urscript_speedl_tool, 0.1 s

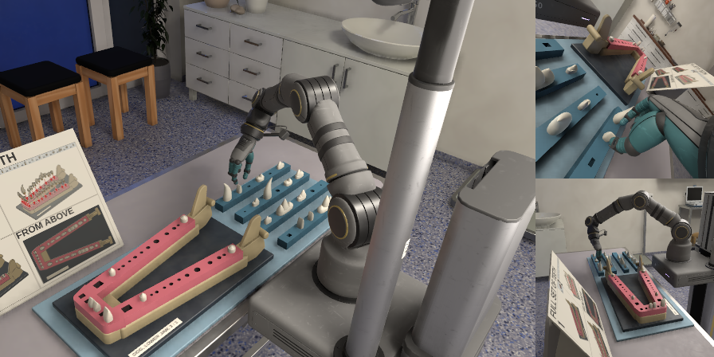R -27 721 1116, 0 100 0, -64 0 -77, 14, tips 13 21 104, 13 58 105, 5 37 62. Base. Camera 1608, 4 54 84, 100 -7 0

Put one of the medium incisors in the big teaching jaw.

speedl(in_tool([-0.007, 0.000, 0.041, 0.00, 0.00, 0.00]), a=5)
rq_move(212)
set_thumb([0.000, 0.000, 0.000])
set_index([0.000, 0.000, 0.000])
set_middle([0.000, 0.000, 0.000])
set_base([0.000, 0.000, 0.00])
